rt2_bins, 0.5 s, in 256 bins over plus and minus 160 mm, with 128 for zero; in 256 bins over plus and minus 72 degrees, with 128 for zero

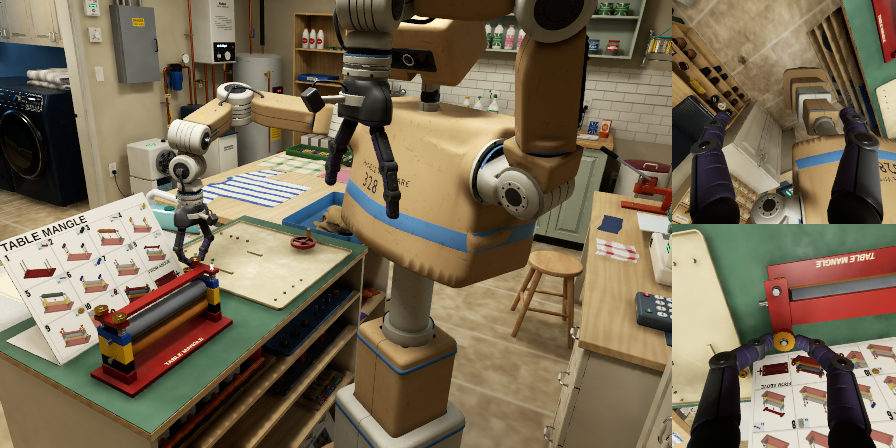R 415 -355 177, 0 0 -100, 94 35 0, 19, tips 0 -18 146, 0 18 146. L 340 230 521, 0 0 -100, 0 -100 0, 126, tips 0 75 146, 0 -74 147. Base. Camera 704 741 725, -50 -78 -38, -85 53 4

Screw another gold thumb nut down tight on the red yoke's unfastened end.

0 128 127 147 128 128 129 213 128 105 139 128 158 143 128 128 128 128 128 128 0 128 128 128 128 128 128 128 128 128
